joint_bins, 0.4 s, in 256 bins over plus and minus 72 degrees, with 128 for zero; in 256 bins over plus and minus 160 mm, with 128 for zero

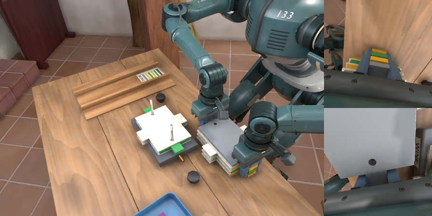R joints 92 -3 -99 81 -87 82 -6, 412 98 15, 1 -1 -100, 100 0 1, 31. L joints 108 62 -118 113 -87 75 138, 413 293 15, 0 0 -100, 100 -1 0, 31. Torso joints 245. Base. Camera 800 568 671, -32 -66 -68, -87 48 -7

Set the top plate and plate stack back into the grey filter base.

138 129 137 128 137 138 127 2 143 128 132 128 141 142 126 0 128 128 128 128
